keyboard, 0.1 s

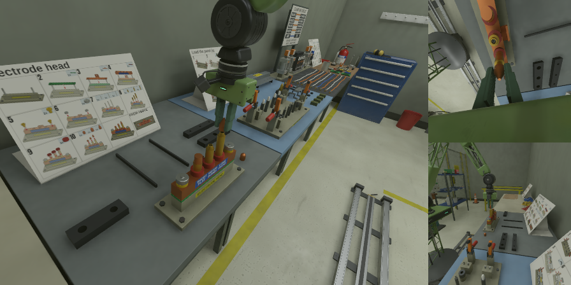R 53 262 465, 0 100 0, -79 0 61, 19. Base. Camera 446, 7 55 83, 99 -12 0

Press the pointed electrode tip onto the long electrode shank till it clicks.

> f3 x19
